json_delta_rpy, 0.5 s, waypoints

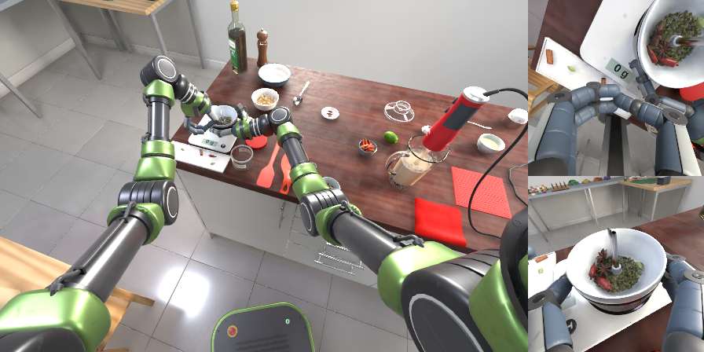R 788 36 59, 71 61 -35, 65 -76 0, 99, tips 0 -57 145, 12 59 147, -12 58 146. L 720 108 90, 0 1 -100, 5 -100 -1, 0, tips 0 5 129, 12 -4 130, -12 -4 130. Base. Head -9 56. Camera 107 -10 696, 55 -8 -83, -15 -99 0

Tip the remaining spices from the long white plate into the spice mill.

{"right": {"position": {"x": 0.0, "y": -0.1, "z": 0.2}, "grip": 0.67, "thumb": {"thumb_x": 0.0, "thumb_y": 29.1, "thumb_z": -0.1}, "index": {"index_x": 0.0, "index_y": -24.2, "index_z": 0.4}, "middle": {"middle_x": 0.0, "middle_y": -25.0, "middle_z": 1.0}}, "left": {"position": {"x": 0.0, "y": -0.1, "z": 0.0}, "thumb": {"thumb_x": 0.0, "thumb_y": -0.8, "thumb_z": -0.3}, "index": {"index_x": 0.0, "index_y": 1.3, "index_z": -0.7}, "middle": {"middle_x": 0.0, "middle_y": 1.3, "middle_z": -0.7}}, "base": {"forward": -0.1, "left": 0.0, "turn_left": 0.0}}
